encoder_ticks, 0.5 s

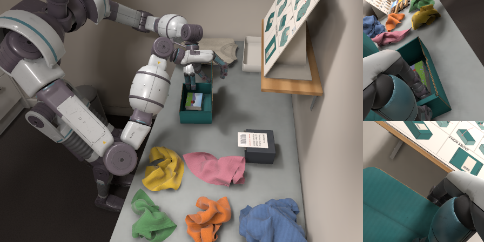R joints 63 18 -54 126 -8 -91 51, 667 76 1025, 47 5 -88, 87 11 47, 44, tips 22 26 153, 30 90 155, 6 90 154. L joints 40 53 -26 121 79 -73 -37, 527 206 862, 0 0 -100, -21 98 0, 4, tips 21 -45 152, 30 -68 154, 6 -70 154. Torso joints 473. Base. Camera 774 -872 1728, -19 68 -71, 98 21 -7
2761,2254,1432,3481,1962,1011,2628,44,22,26,153,30,90,155,6,90,154,2507,2656,1754,3429,2950,1213,1624,4,21,-45,152,30,-68,154,6,-70,154,473,0,0,2048

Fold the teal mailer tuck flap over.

2721,2282,1395,3442,1796,1172,2693,44,21,25,153,30,90,154,6,91,154,2504,2654,1751,3422,2947,1215,1619,0,24,-70,142,29,-51,147,7,-62,150,473,0,0,2048
